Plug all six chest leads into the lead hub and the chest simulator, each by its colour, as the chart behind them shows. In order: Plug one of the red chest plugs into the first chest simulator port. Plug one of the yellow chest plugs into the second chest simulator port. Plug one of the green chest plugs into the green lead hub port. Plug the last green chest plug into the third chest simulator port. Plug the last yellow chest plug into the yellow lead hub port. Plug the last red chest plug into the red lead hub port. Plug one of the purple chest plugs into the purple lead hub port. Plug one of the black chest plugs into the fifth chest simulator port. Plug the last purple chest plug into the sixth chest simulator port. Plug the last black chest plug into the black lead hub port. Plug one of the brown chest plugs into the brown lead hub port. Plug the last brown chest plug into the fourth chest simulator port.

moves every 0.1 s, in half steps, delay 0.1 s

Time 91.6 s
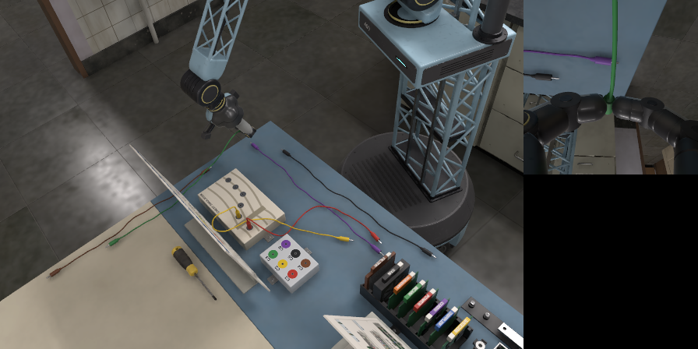C550 R453757519524592530427497568004t500484658i530607670m500511660r470607670e497602536

R543406543486506503500t500511494i500497502m500484491r500497502
R545404543486506503500
R545404543486506501500t500512493i500496502m500483489r500497501
R545406543486506501500
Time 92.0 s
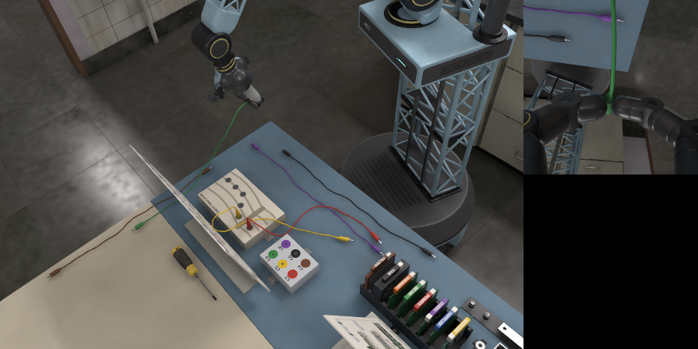C550 R462737527521596519430501571004t500484659i530604672m500511661r470604672e514582551

R543408543486506503500t500512492i500496502m500481488r500497501
R543406543488506503500t500513491m500480487r500497502
R545406541488506503500i500497502r500496502
R545406541486506503500t500514491i500497501m500479486r500496502
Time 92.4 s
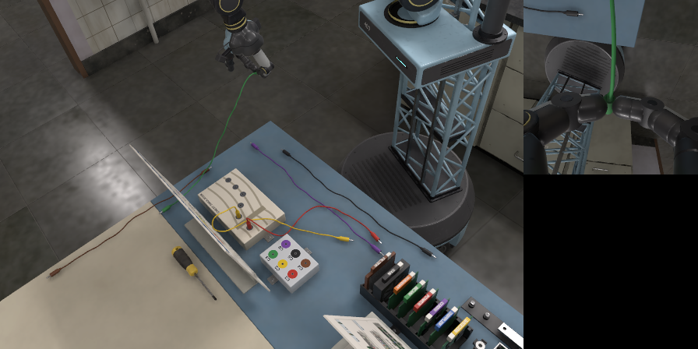C550 R471717536518598508433507573004t500484659i530600674m500511661r470600674e536568562

R545406541486506505500
R546406537484508505500i500497501r500498501
R552410525482510503500
R555420507478512501500
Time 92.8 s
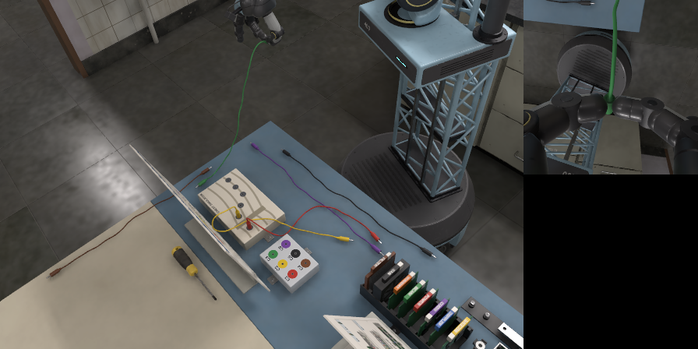C550 R481697545513599496436511576004t500484659i530596675m500511661r470596676e562559569

R555438478472516500500
R553462449470518496500
R547492423471518492500
R538516407477518487500
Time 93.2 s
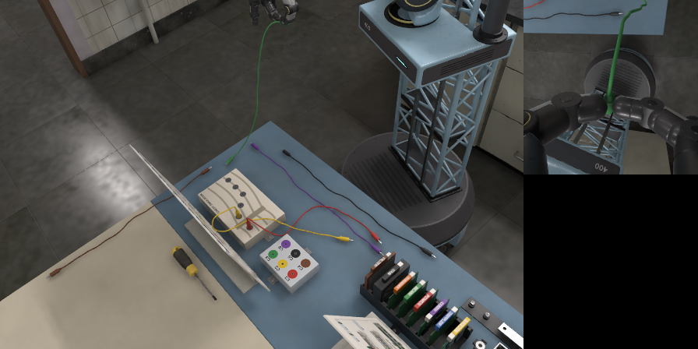C550 R493683540510597477444525579004t500484659i530595676m500511661r470596676e584556570

R530530400483516487500
R526536398487516487500
R526538400491514487500
R526538400495514488500
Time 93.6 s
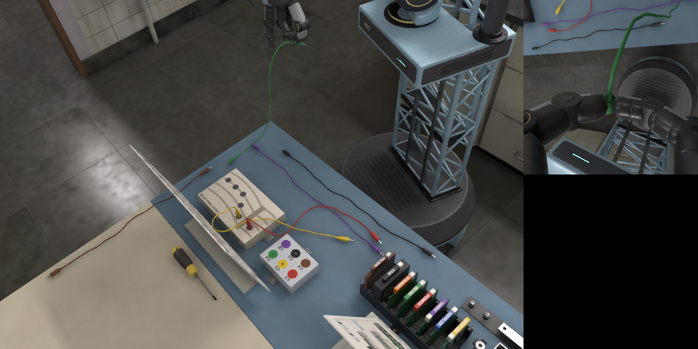C550 R500688519515592464457539581004t500484659i530595676m500511661r470596676e581556569

R526540398499514490500
R525540396504516494500
R521542396506516496500
R515544397506516500500
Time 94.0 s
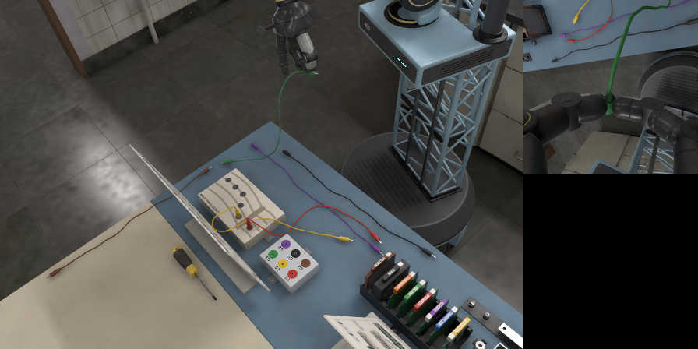C550 R506697498517591462469541586004t500484659i530595676m500511661r470596676e571557565

R508548397508516503500
R502548404510516507500e439516462
R495544416509516511500e448518463
R491538426507514512500
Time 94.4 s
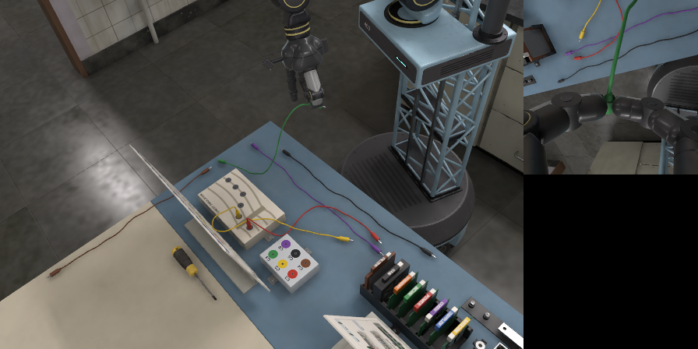C550 R508707477512594468479534592003t500484659i530595676m500511661r470596676e559560558

R490534437507512512500
R486532443505512512500
R485532449505510514500
R483530453505510514500
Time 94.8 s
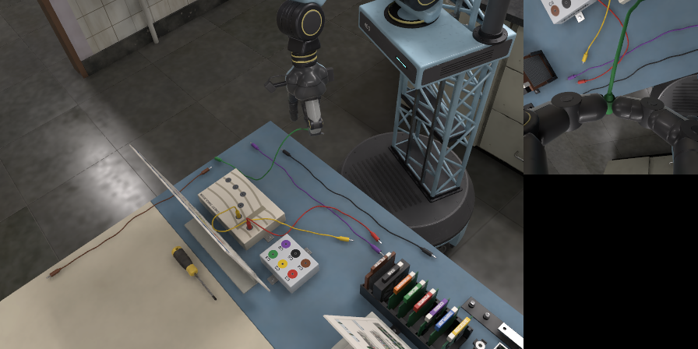C550 R505715464502596472485527595003t500484659i530595676m500511661r470596676e551564548

R481530453505510514500
R479532457507510514500t500514490m500480487r500499500
R477532459507510514500
R477532457505510514500
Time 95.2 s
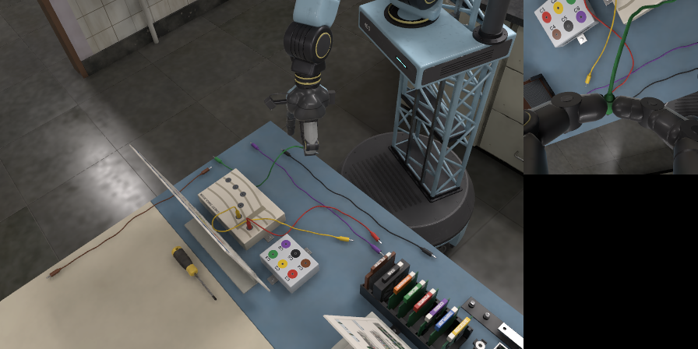C550 R501722454490597478490521597004t500484659i530595676m500511661r470595676e550569532

R477532457505508516500
R477532459507508516500
R477532459507508516500
R475532459507510518500
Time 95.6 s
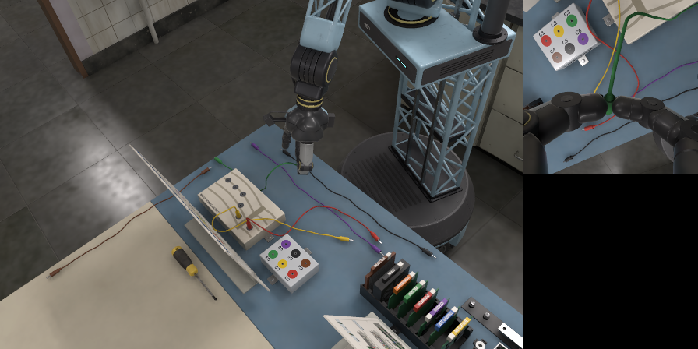C550 R496728446481597482493517598004t500484659i530595676m500511661r470594676e553573520

R475534459507510518500
R475534457507508520500
R473536458507508520500
R475536457507508520500
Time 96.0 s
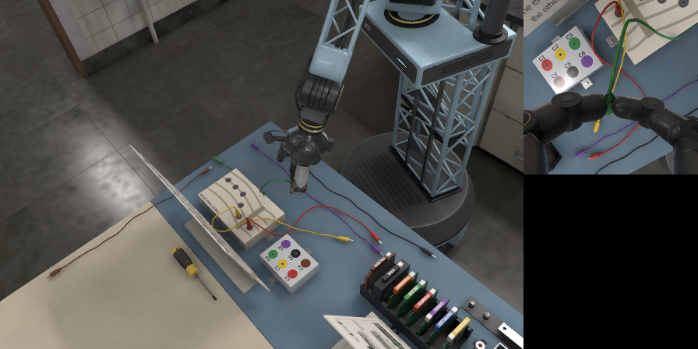C550 R490735438469594489498511599004t500484659i530595676m500511661r470594676e560581503

R475536457507510522500
R475536459507508522500
R478534461507508522500
R478534465508508524500
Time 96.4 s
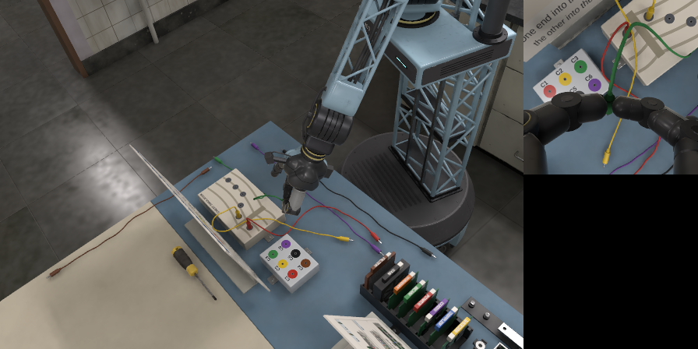C550 R485742430456590496503506600004t500484659i530595676m500511661r470594676e571593485

R482534465508508524500
R482534467508506524500
R480534469508506524500
R482534473508506524500
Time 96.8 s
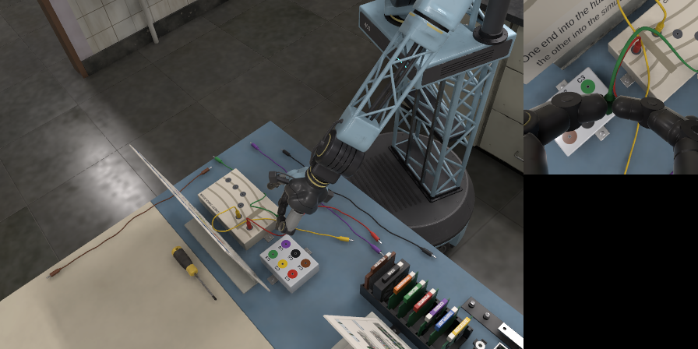C550 R479750422442581504509501600004t500484659i530595676m500511661r470594676e593618464

R486532475505506522500
R489530479505504522500
R487530483507504522500
R489530487507506522500
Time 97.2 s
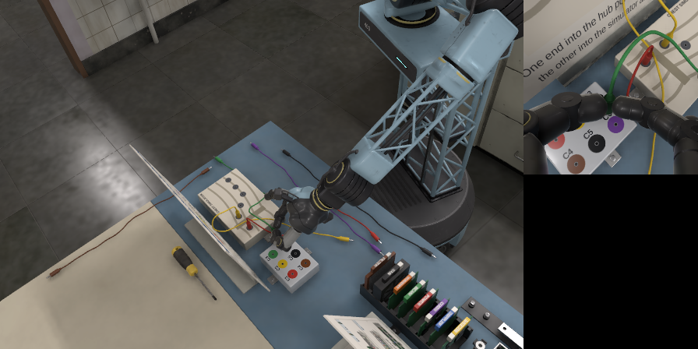C550 R476755418432573510513499599004t500484659i530595676m500511661r470595676e604635456

R489530489505506522500
R491530491505504522500t500512491i500499500m500482489
R494528494507502520500t500513490m500481488
R494524494505502518500t500512491m500483490r500499501
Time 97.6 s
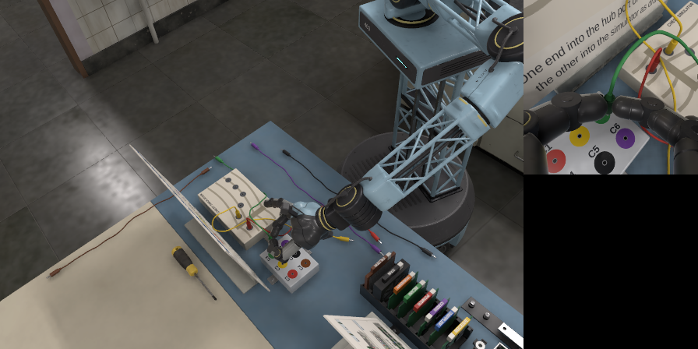C550 R473762415422560517518496598004t500484659i530594676m500511661r470594676e618668451

R496514498503502512500t500509494i500499501m500488494r500498501
Rt500507495m500491495
R500498500r500499500
Ri500501500r500501500
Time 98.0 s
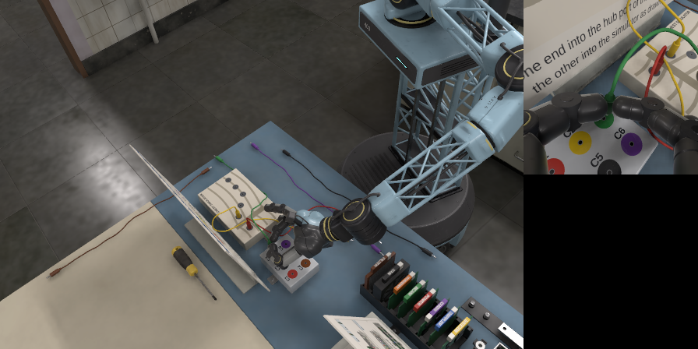C550 R473764414418554519519495598004t500485658i530594677m500512661r470593677e621677451

hold
hold
hold
hold
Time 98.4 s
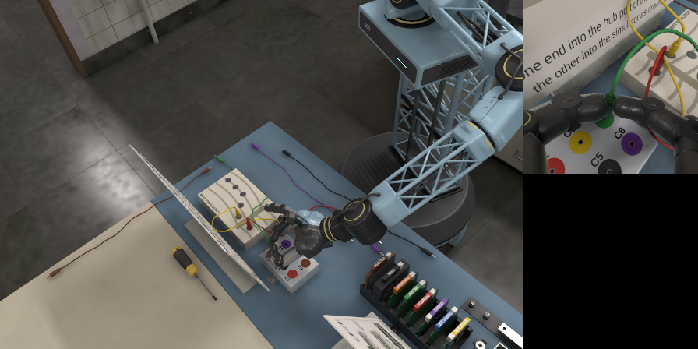C550 R473764414418554519519495598004t500485658i530595677m500512661r470594677e622677451

hold
hold
hold
hold
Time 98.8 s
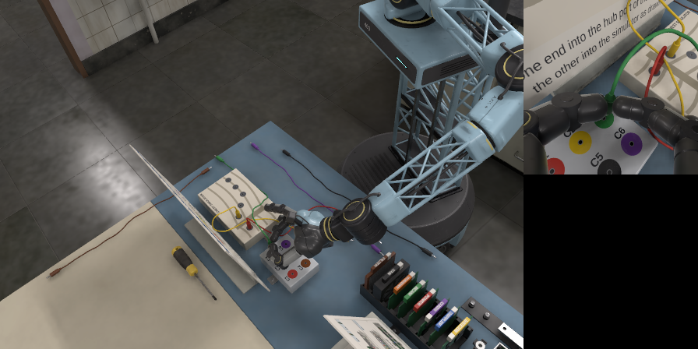C550 R473764414418554519519495598004t500485658i530595677m500512661r470594677e622677451

R500506500500500504500
R502510498503500510500
R504510496505498510500m500489493
R504506496503498508500m500490494
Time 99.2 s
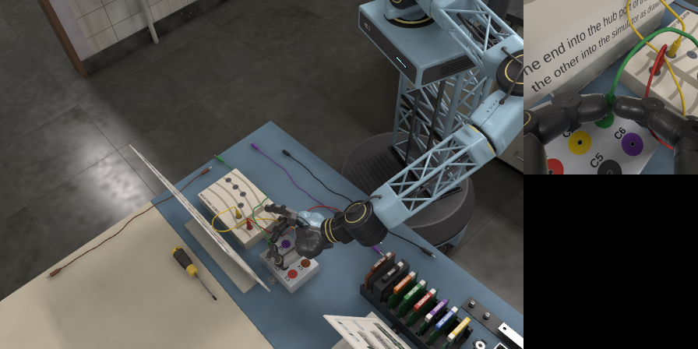C550 R473766414416551519519495598004t500485658i530595677m500512661r470594677e624683452

R500506500e514546507
R500508500500500502500
R500510500
R498510502e504522504
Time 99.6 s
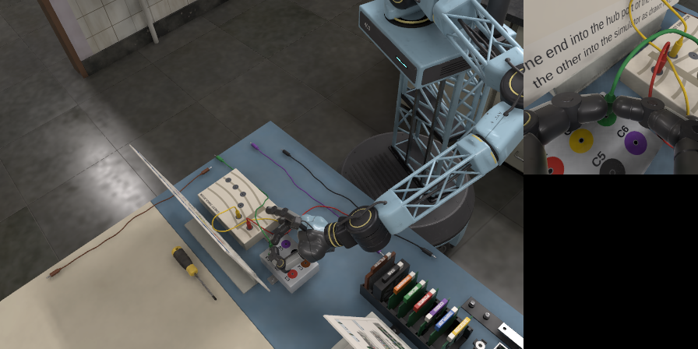C550 R473767413414548519519494598004t500485658i530595677m500512661r470594677e627692453

R500510502e504528504
R500510500e506528506
R500512500m500489494e502526504
R500514500t500508495m500486492e498524502
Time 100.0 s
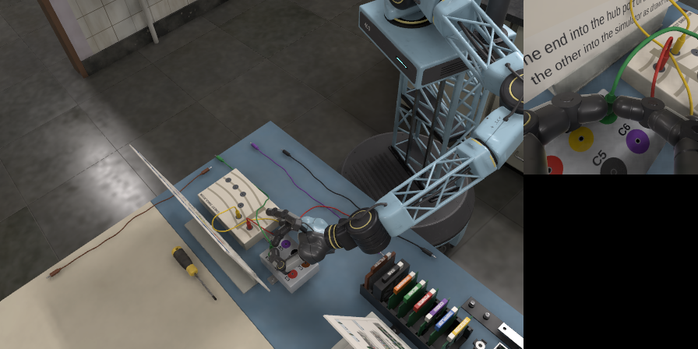C550 R473769414414548519519494598004t500485658i530595677m500512661r470594677e628698454

Rt500509494m500484490
Rt500510494m500482489
R500504502t500511493m500480487
Rt500513492m500478485
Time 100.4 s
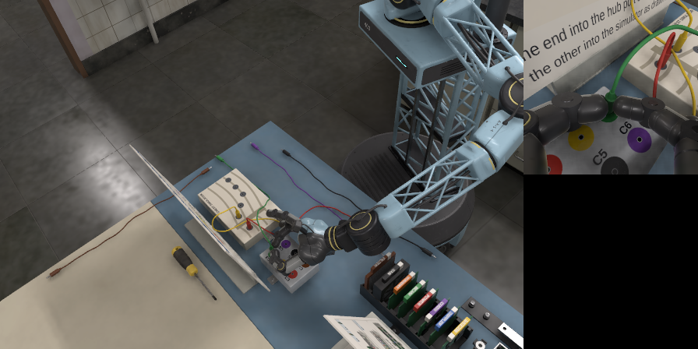C550 R473770413414548519519494598004t500485657i530595677m500512661r470594677e628699454

Rt500510495m500483490
Rt500503498m500494497
Rt500499500m500501500
hold
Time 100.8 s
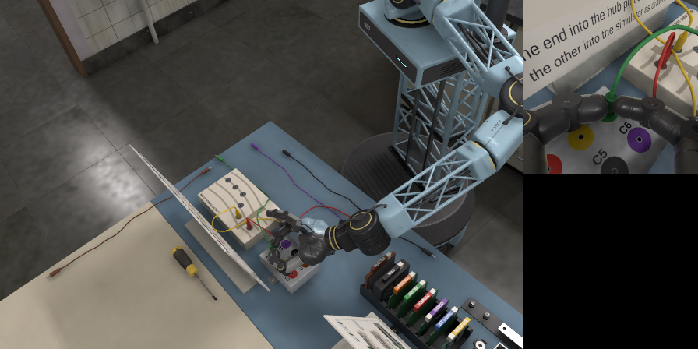C550 R473770413414548519518494598004t500485657i530595677m500512662r470594677e628699454

Rt500499500
Rt500498500m500502500
Rt500496500m500504500
Rt500494500i500510495m500507499r500510495
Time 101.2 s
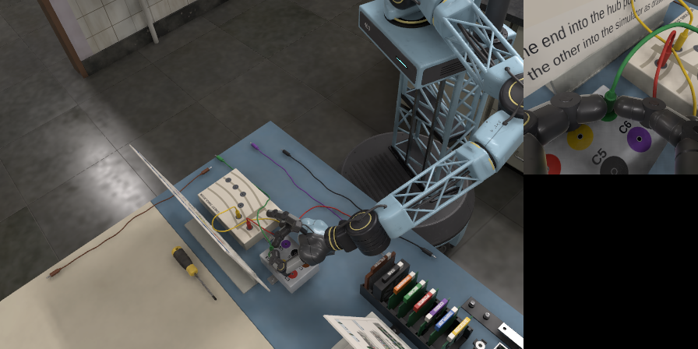C550 R473771414414548519519494598006t500484657i530595677m500513661r470594677e628699454

Rt500496500i500517491m500505499r500517491
Ri500517490r500520487
Ri500514490r500516489
Ri500511492r500514490
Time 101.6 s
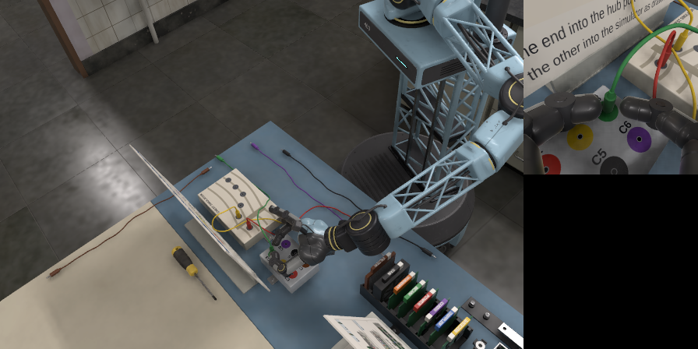C550 R473771414414548519519494598016t500479657i530610669m500519660r470609669e628699454

Ri500511491
R498500500497500492500r500505495e492484495
R496500500495502484500r500502498e481462489
R494498500490502477500i500502498
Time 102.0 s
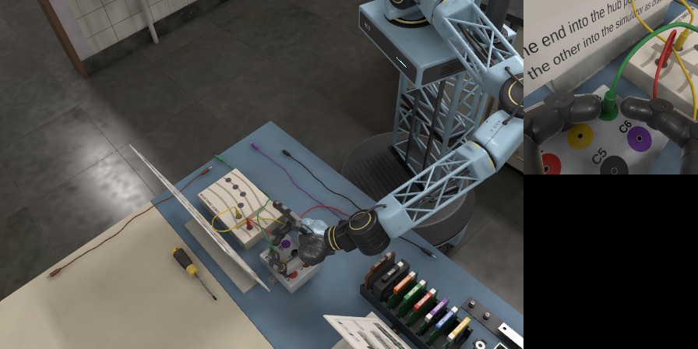C550 R473771413415550519518494598017t500479657i530622659m500519660r470623659e627698454

R494498500490500473500
R494498500490500473500e449400483
R494498500490500475500
R496498500491500479500
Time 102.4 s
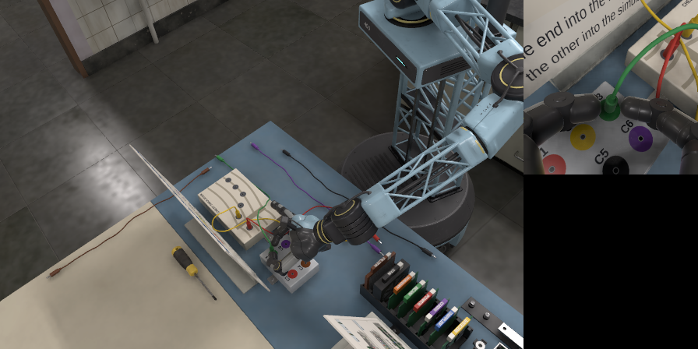C550 R472772413426565516519498598017t500479657i530624657m500519660r470624657e619681450

R496496502493502484500
R496498502497502490500
hold
hold
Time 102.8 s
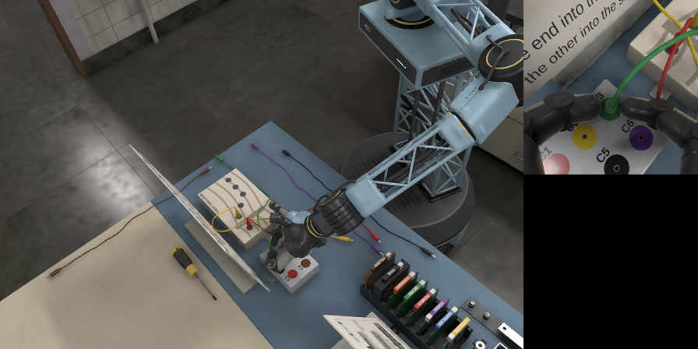C550 R472771413434574513519500598017t500479657i530624657m500519660r470624657e611669449

hold
Rt500501501m500498500
R498500502t500505501m500495500
Rm500495499
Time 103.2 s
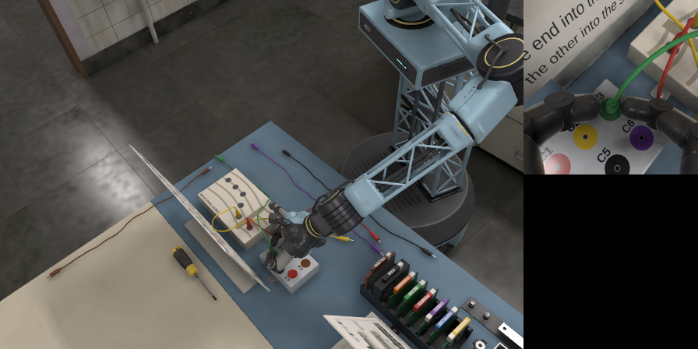C550 R471771414434574513519500598014t500480658i530624657m500518660r470624657e610668449

Rt500505500m500494500
Rt500504500m500498500
Rt500502498i500499501m500495497r500499501
Rt500507495i500494505m500487492r500494505
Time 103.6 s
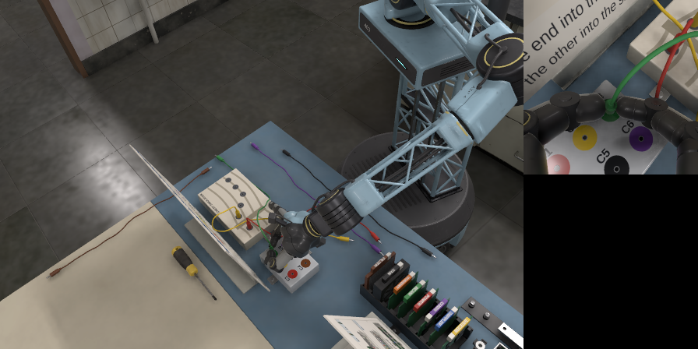C550 R471771414434574513519500598008t500483659i530624657m500515661r470624657e610668449

R498500500t500511493i500493506m500480488r500493506
Rt500512493i500492506m500479488r500492506
Ri500492506r500492506
Ri500492506r500492506
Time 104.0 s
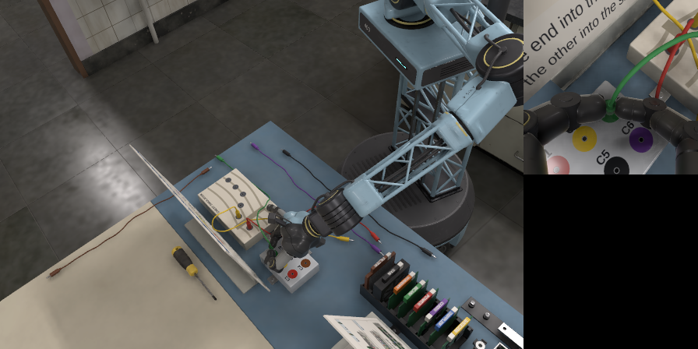C550 R471772414434574513519500598005t500484657i530616663m500513659r470616664e610668449

Rt500512493i500492505r500492505
Ri500492505r500492505
R502498500i500492505r500492505
R504500500i500492505r500492505
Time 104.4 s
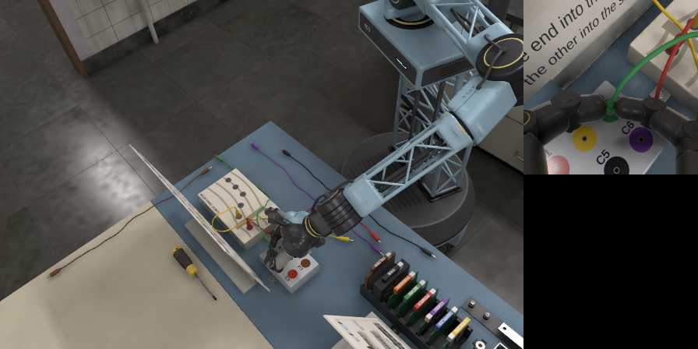C550 R471772414434574513519500598005t500484657i530607670m500513660r470607670e610668449

R502504500i500492504r500492504
R500510500
R502516498i500495502r500495502
R502518498
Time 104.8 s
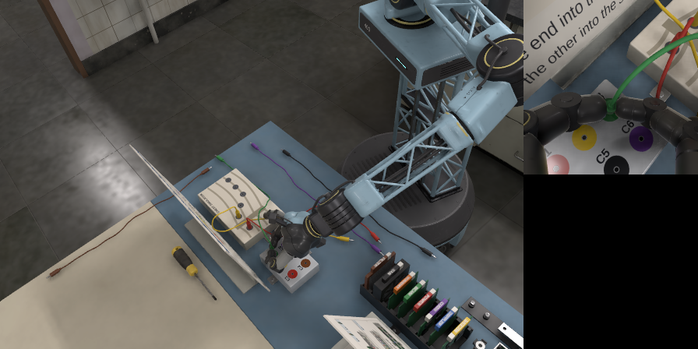C550 R471772414434574513519500598005t500485657i530598675m500513659r470598675e610669449

R502520498
R502522498
R502520500
R502514500
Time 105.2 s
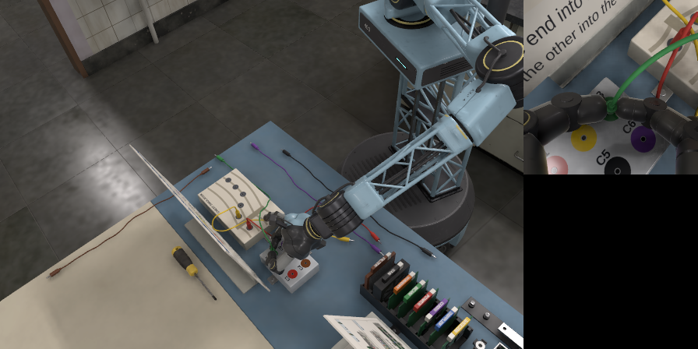C550 R471774414434574513519500598005t500485657i530596676m500513659r470596676e610670449

hold
hold
hold
hold
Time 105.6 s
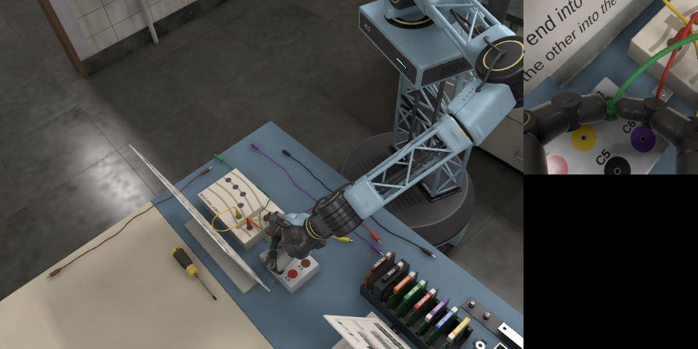C550 R471774414434574513519500598005t500485657i530596676m500513659r470596676e610670449

hold
R502510498
R502504498
R502500500
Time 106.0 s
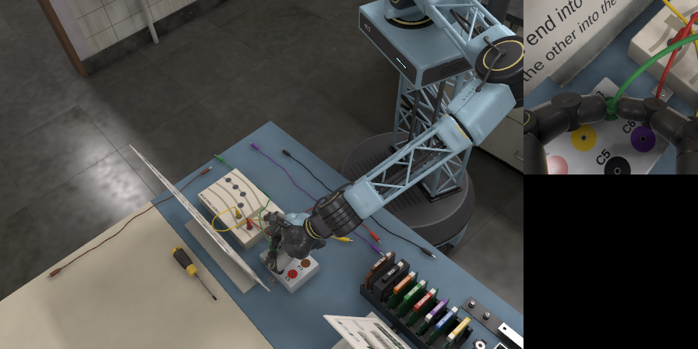C550 R471774414434574513519500598005t500485657i530596676m500514659r470596676e610670449

R500498500
R500498500
hold
hold
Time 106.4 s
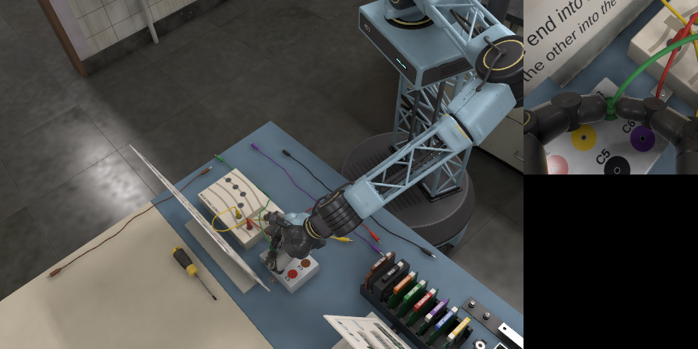C550 R471773414434574513519500598005t500485657i530596676m500513660r470596676e610669449

Rt500510494i500502499m500481489r500502499
Rt500504497i500513493m500491494r500513493
Rt500497500i500520488m500502499r500523486
Rt500494501i500521486m500506501r500520487
R500498500t500494501i500518487m500506501r500515489
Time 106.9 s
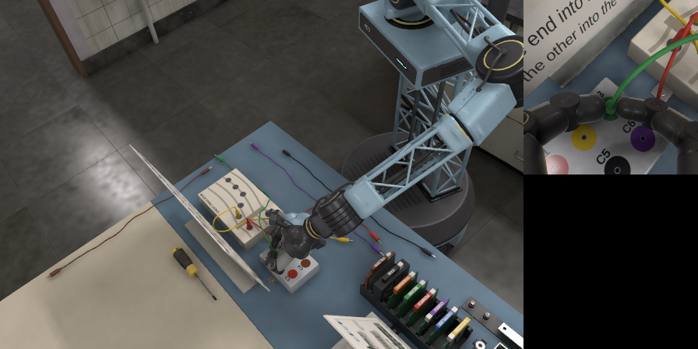C550 R472773413434574513519500598011t500482657i530614665m500516660r470615664e610669449

Rm500505501r500509492
Rt500498500i500505496m500501500r500506495
hold
R506496500500500504500
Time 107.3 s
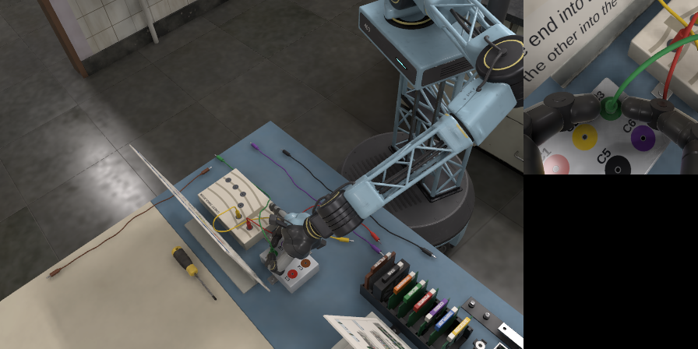C550 R471773413434574513519500598018t500478658i530624657m500520660r470625657e610669449

R520488497501500510500
R530480496503500514500
R532478496503500516500
R522484497503500514500
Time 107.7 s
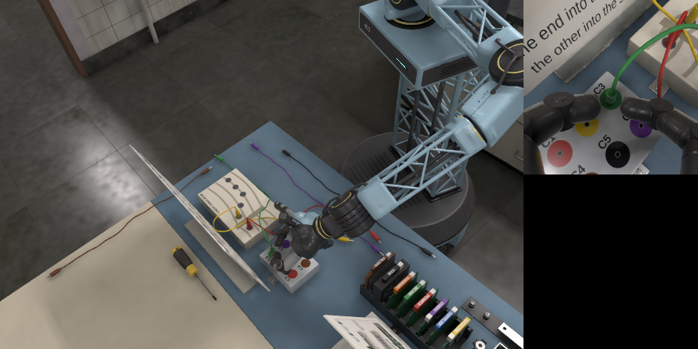C550 R476770413429569514519500598018t500478658i530624657m500519660r470625656e617673450

hold
hold
hold
R502498500
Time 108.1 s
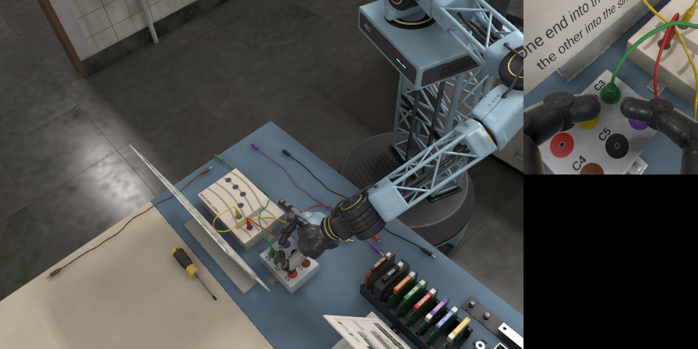C550 R477768412426566514519500598018t500478658i530624657m500519660r470625656e624678452

hold
R502500500
R500500502
hold
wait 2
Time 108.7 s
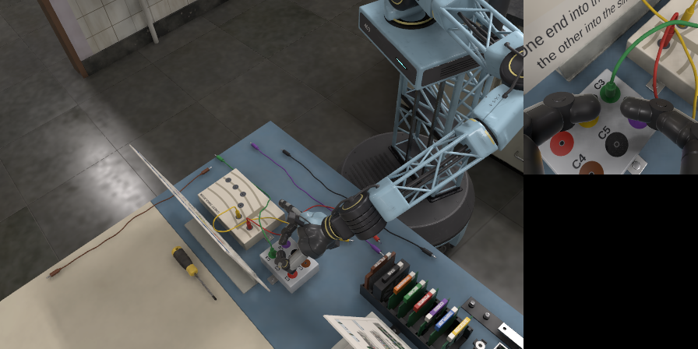C550 R478768412426566514519500598018t500478658i530624657m500519660r470625656e624678452

R517482481
R534462460
R551444449502496500500
R557436454504490500500
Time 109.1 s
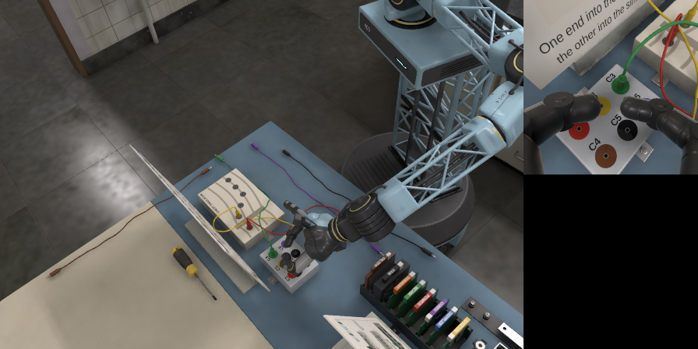C550 R483763407426566514518500598017t500478658i530624657m500519660r470625657e626677452

R555430480506478500500
R547430515510470499500
R533442542514466499500
R518454557516466501500
